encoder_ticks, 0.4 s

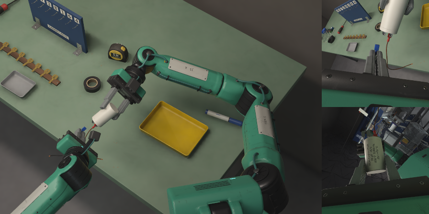R joints 58 50 -47 94 -30 72 65, 568 -167 1110, -23 97 -7, -69 -21 -70, 39. L joints 90 30 -83 120 -136 57 11, 585 -58 1087, 63 -60 -49, -72 -23 -65, 4. Torso joints 590. Camera -132 389 2427, 38 -42 -83, -74 -68 1
2711,2618,1510,3116,1712,2873,2792,39,3070,2391,1104,3408,506,2696,2168,4,590

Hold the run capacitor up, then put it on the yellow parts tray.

2714,2619,1510,3119,1714,2870,2799,29,3059,2354,1088,3371,462,2681,2161,0,586
